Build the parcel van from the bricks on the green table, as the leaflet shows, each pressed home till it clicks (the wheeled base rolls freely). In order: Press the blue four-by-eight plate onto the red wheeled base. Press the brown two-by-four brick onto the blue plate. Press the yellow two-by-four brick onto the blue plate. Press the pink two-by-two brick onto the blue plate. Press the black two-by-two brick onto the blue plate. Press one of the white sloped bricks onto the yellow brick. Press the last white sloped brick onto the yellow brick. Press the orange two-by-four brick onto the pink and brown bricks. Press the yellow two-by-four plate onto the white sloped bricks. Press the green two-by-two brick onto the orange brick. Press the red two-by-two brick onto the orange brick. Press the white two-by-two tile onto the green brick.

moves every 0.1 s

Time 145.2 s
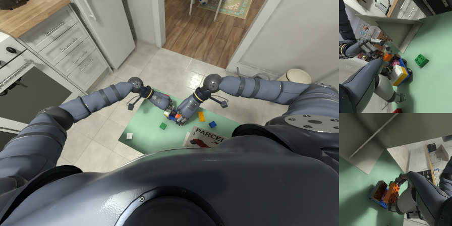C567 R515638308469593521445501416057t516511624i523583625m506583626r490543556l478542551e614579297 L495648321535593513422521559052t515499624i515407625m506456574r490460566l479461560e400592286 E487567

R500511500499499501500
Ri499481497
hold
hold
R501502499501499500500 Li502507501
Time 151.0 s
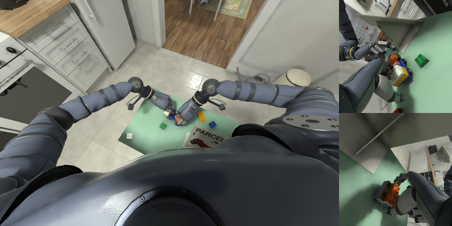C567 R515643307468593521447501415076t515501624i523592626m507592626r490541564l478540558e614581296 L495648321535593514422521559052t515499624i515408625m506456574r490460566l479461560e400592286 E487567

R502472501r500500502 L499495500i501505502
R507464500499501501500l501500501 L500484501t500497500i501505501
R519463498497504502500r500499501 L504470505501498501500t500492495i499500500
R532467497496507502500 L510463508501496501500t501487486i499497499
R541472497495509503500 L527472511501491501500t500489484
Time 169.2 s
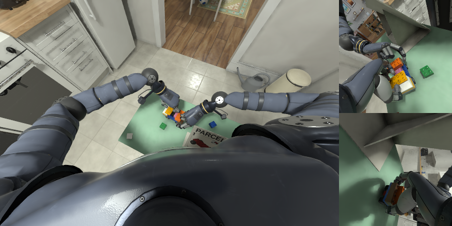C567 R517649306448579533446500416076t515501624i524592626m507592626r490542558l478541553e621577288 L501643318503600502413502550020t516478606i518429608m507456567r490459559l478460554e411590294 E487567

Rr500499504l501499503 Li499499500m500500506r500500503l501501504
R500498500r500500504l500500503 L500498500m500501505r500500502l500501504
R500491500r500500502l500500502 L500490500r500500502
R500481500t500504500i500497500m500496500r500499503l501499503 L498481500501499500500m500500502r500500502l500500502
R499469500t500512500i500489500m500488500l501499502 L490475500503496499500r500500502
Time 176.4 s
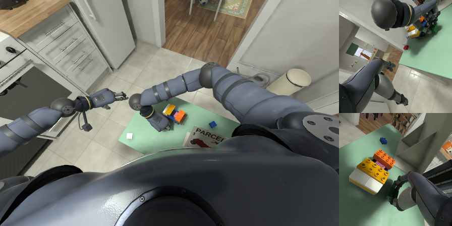C567 R489654299500600500584500446025t515527624i524567625m507567625r490542556l478542551e538585326 L428635325506593537414524455096t517510624i523396625m505400626r490460566l478461559e363569236 E487567

hold
R500498500 L502499500t500496501i500505501m501505500
R502489499501500501500 L510497500498498498500t500488501i500512501m501511500
R504478499501499503500 L521495499495496496500t500492501i500508501m500511500
R510466497502496505500 L533494498491495494500t500495500i500504500m500505500
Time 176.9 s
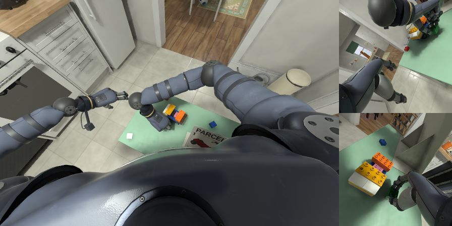C567 R490649298498600501585502447025t515527624i524567625m507567625r490542556l478542551e540583327 L433634325508594534416524452083t515502624i524405626m507404625r490460566l478461559e363571237 E487567

R517458496504493508500e521475514 L541493498489493493500t500499500m500501500
R525455496505491510500e528459519 L547492499487492493500t500492501i500504500m500503500r500500499l500500499
R532457499504490511500e536458516 L549493498486491493500t500498500i500499500m500501500r500501500l501500500
R538465508502493508500 L549493498486491492500t500492501i500502501m500504500r500500499l501500499
R539476518499497503500 L550494498486491492500t500502500i500500499m500499500r500500501l500500501
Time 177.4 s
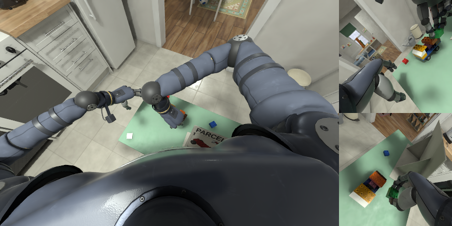C567 R503627299481598507590521461025t515527624i524567625m507567625r490542556l478542551e558565334 L457630323517598513427521435076t515498625i524405626m506408625r490460566l479461559e371585249 E487567

R532492525496503495500e534476501 L550495499486491494500
R523505529494508489500e514480501 L550497499485491494500t500504499i500500499
R512513526495510487500 L548499499485491494500
R506518519496509488500 L547501498486492495500
R503519511498506492500 L544506497487493496500e535519524
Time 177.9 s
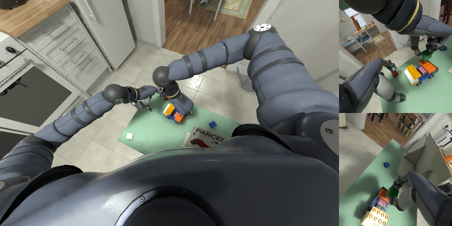C567 R515630311497600500586503449025t515527624i524567625m507567625r490542556l478542551e566560334 L485629321528596489441508420078t515500624i524407625m506407625r490460566l478461560e389600265 E487567

R501517505500503496500 L538511498489494497500
R500510501 L524514499493496498500
L511515499497498499500
L503509499
L500503499
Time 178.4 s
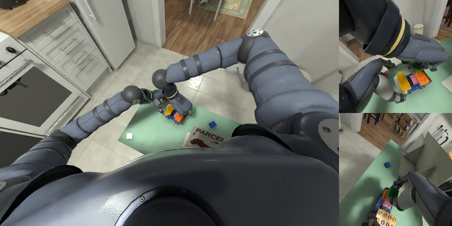C567 R515634312500600500585500447025t515527624i524567625m507567625r490542556l478542551e565563334 L496635320531593480446500416078t515500624i524407625m506407625r490460566l478461560e399606269 E487567

hold
R501500500
L500501500
L500509501
L500519501499499499500
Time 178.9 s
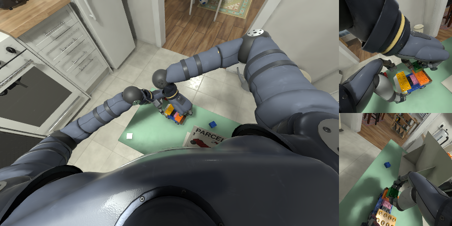C567 R516634312500600500585500447025t515527624i524567625m507567625r490542556l478542551e565562334 L496637320531593480446500416078t515500624i524407625m506407625r490460566l478461560e399606268 E487567

L501524500
L500524499500500500500
L500520500
L500515500
L500508500
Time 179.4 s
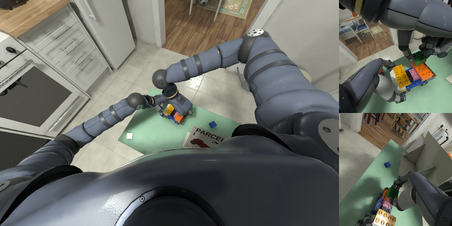C567 R516634312500600500585500447025t515527624i524567625m507567625r490542556l478542551e565562334 L496648320532593480447500415078t515500624i524407625m506407625r490460566l478461560e400609265 E487567

hold
Rt507543478r500501500
Lt500495500i500505500m500504500
Lt500487500i500512500m500512500
Lm500512500
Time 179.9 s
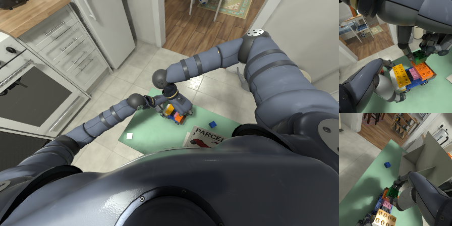C567 R516634312500600500585500447025t516527624i524567625m507567625r490543556l478542551e565562334 L496649320532593480447500415068t515495624i524412625m506411626r490460566l478461560e400609265 E487567

Lt500494500i500503500m500502499r500500499l501500499
Lt500489499i500505500m500503499r500500497l501500497
Lt501481499i499509500m500507499
Lt501481498i499510500m500509499r500500497l501500497
Lt502479497i499513499m500511498r500500497l501500497
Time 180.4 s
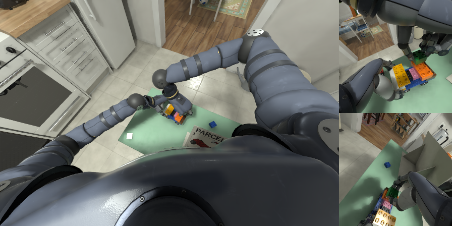C567 R516634312500600500585500447025t516527624i524567625m507567625r490543556l478542551e565562334 L496649320532593480447500415059t515489624i524416625m506415625r490460564l479461557e400609265 E487567

Lr500500497
Lr500500497l500500498
Lr500500497l500500498
hold
Lr499499497l500499498
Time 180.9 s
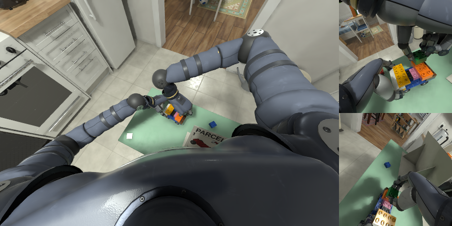C567 R516634312500600500585500447025t516527624i524567625m507567625r490543556l478542551e565562334 L496649320532593480447500415058t515489624i524416625m507416625r491460559l479461553e400609265 E487567

R499502499500501500500
R499504499501502500500
R499506499t505542479i497476491 Lm499510499r500499499l500499499
R500506499
R500505500
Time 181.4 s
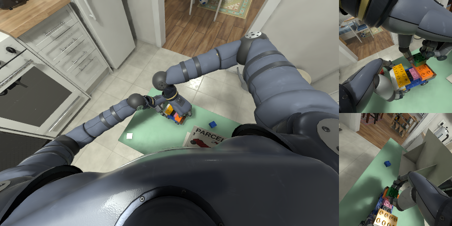C567 R515637312500600501584500445025t516527624i525567625m508567625r490543556l478542551e564564334 L496649320532593480447500415058t515489624i524416625m506416625r490459557l478459551e400609265 E487567

R500503500 Lr500498499l500499499
R499502500
hold
hold
hold
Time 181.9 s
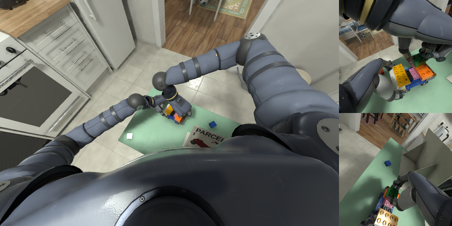C567 R515637312500600501584500445025t516527624i525567625m508567625r490543556l478542551e564564334 L496649320532593480447500415058t515490624i524416625m506416625r490457556l478458550e400609265 E487567

R500501499
hold
R501501499
hold
R501501500
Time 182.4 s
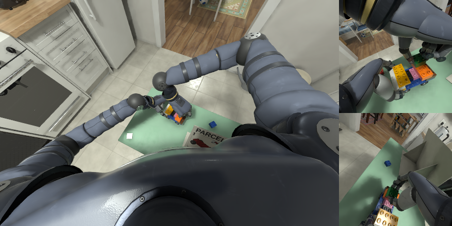C567 R515637312500600501584500445025t516527624i525567625m508567625r490543556l478542551e564564334 L496649320532593480447500415058t515490624i524416625m506416625r490457556l478458550e400609265 E487567

R501501501
R500501501
hold
hold
R500502500
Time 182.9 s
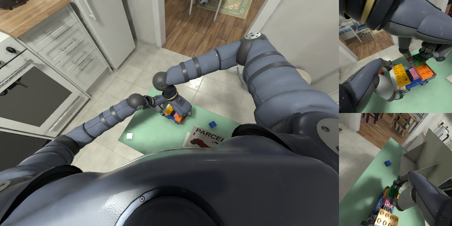C567 R515637312500600501584500445025t516527624i525567625m508567625r490543556l478542551e564564334 L496649320532593480447500415058t515490624i524416625m506416625r490457556l478458550e400609265 E487567

R500504500
R500507500500500501500
R500508500
R500508500
R500508500
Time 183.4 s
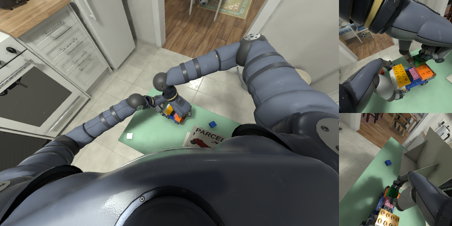C567 R515639312500600501584501445025t516527624i525567625m508567625r490543556l478542551e564565334 L496649320532593480447500415058t515490624i524416625m506416625r490457556l478458550e400609265 E487567

R500509500500500501500
hold
hold
R500507500
R500505500
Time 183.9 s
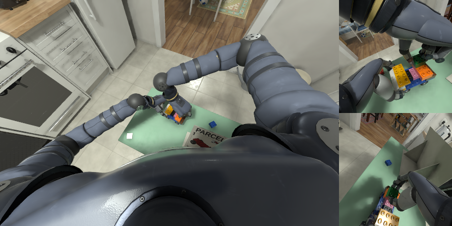C567 R515639312499600502584502445025t516527624i525566625m508567624r490543556l478542551e565565334 L496649320532593480447500415058t515490624i524416625m506416625r490457556l478458550e400609265 E487567

R500503500499500500500
R500501500
hold
R500502500500500500500
hold
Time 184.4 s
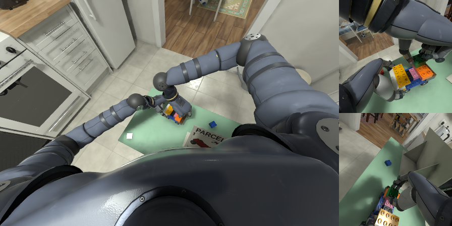C567 R515638312500600501584501445025t516527624i525566625m508567625r490543556l478542551e565565334 L496649320532593480447500415058t515490624i524416625m506416625r490457556l478458550e400609265 E487567

hold
R500500500
hold
hold
hold
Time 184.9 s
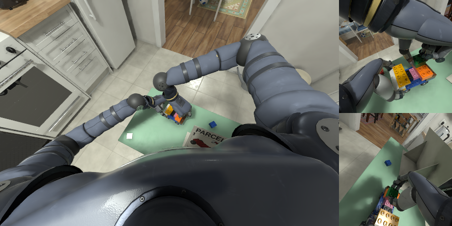C567 R515638312500600501584501445025t516527624i525566625m508567625r490543556l478542551e565565334 L496649320532593480447500415058t515490624i524417625m506416625r490457556l478458550e400609265 E487567

Rt502528490i497485496m498487495 Lt500487499i499507500m500506499
Rt500505499i499497499m500498499 Lt500498500i500501500m500501500
Rt500499500i500501500m500501500 Lt500501500i500499500m500499500
Rt500498500i501502500m501502500 Lt500502500i500498500m500497500
Rt500497500i501503500m500503500 Lt500503500i500496500m500496500
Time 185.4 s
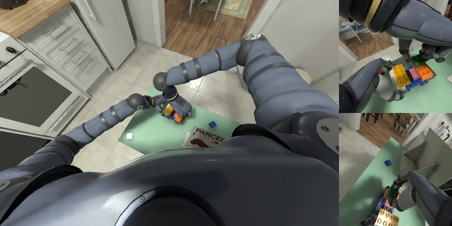C567 R515638312499600501584501445030t516524624i525569626m508569625r490543556l478542551e565565334 L496649320532593480447500415063t515492624i523414625m506414625r490457556l478458550e400609265 E487567

Rt500494500i500506500m500506500r500499501l500499501 Lt500506500i500494500m500494500r500501501l500501501
Rt500492500i499508500m499508500r500500503l500500503 Lt500508500i500493500m500494500r500501502l501503503
Rt499495500i499505500m499504500r500499504l500499504 Lt500506500r500502506l500501504
Rt499498500i499502500r500497504l501497504 Lr500501504l500501503
Rr500498505l501498505 Lm500499500l501500506
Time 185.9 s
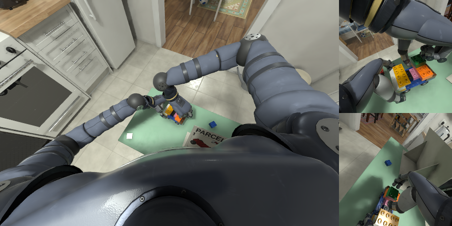C567 R515638312499600501584501445044t515517624i524576626m507576625r490540561l478539556e565565334 L496649320532593480447500415078t515500624i524407625m506407625r490459561l478460555e400609265 E487567

R500497500t500501500r500499505 L500497500r500502503l501501504
R500490500 L500489500r500502503l501500504
R499480501501501500500t500499500i500501500m500502500r500500502l500500502 L500479500t500499500r500501503l500500502
R498470503502504501500e503477504 L500468500
R497467505503508502500r500500501e504469504 L494463499501500500500r500499501
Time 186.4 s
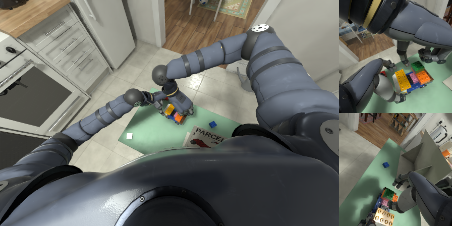C567 R514628313498600503581503442045t515517624i524577626m507577625r490540565l478539560e566559335 L496638320532593480447500415078t515500624i524407625m506407625r490461564l479461560e399607267 E487567

R495472508505512504500e509473502 L479465500506499502500r500499501
R493479511506515506500 L464474500510499503500r500499501
R492485512506516506500 L453488500512499503500
R492490513505517507500 L448498500514498503500
R492494513503517507500 L446503500515498503500
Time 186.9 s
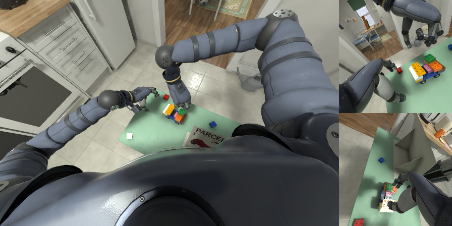C567 R511619320490598515560518422046t515516624i524577626m507578625r490540566l478539560e572551334 L473629321528596502449516415078t515500624i524407625m506407625r490460566l479461560e384599257 E487567

R492496513503516507500 L447505500515498503500
R492499514502516508500 L447507500514498503500
R492501514501517508500 L448509500514498503500
R492503514501517508500 L453510500513498503500
R492505514500517508500 L460509500511498503500
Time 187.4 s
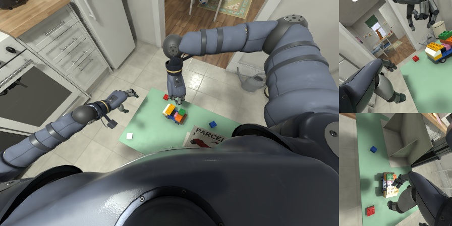C567 R506619328482596522530526408046t515516624i524577626m507578625r490540566l478539560e579552332 L446633323522594527451535420078t515500624i524407625m506407625r490460566l479461560e369585235 E487567

R492507514499517509500 L471507500508499502500
R493509515498516508500 L483505500504500501500
R493511515498516508500 L493502500502500501500
R492513515497516508500 L498501500
R492514514496516508500
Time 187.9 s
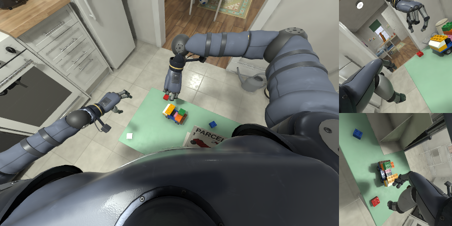C567 R501625336475594524496524403046t515516624i524577626m507578625r490540566l478539560e584559329 L439635323521592533450539422078t515500624i524407625m506407625r490460566l479461560e367581229 E487567

R492516514495516508500
R492519514495516508500
R492521514494516508500
R492524514493516507500
R493528514493515506500
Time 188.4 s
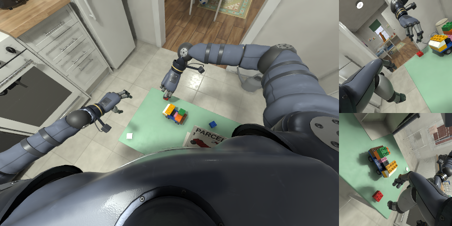C567 R496636343470593521465510407046t515516624i524577626m507578625r490540566l478539560e586568326 L439635323520592533450539422078t515500624i524407625m506407625r490460566l479461560e367581229 E487567

R493532512493513505500
R495531509494510504500e493519496
R497525506496506503500e494513497
R499517503499503502500
R499508500 L500500500
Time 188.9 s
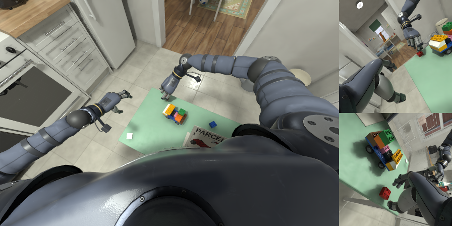C567 R495649347467593518452500412046t515516624i524577626m507578625r490540566l478539560e582577324 L439635323520592533450539422078t515500624i524407625m506407625r490460566l479461560e367581229 E487567

hold
R500499500500500500500
R500500500
R500503500
R500512500
R500518500
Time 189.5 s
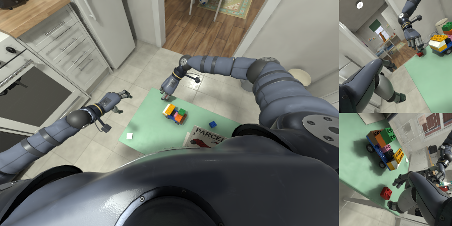C567 R494652347467593518452500412046t515516624i524577626m507578625r490540566l478539560e582579324 L439635323520592533450539422078t515500624i524407625m506407625r490460566l479461560e367581229 E487567

R501518500
R501513500
hold
hold
R500500500t500503500i500497500m499498500
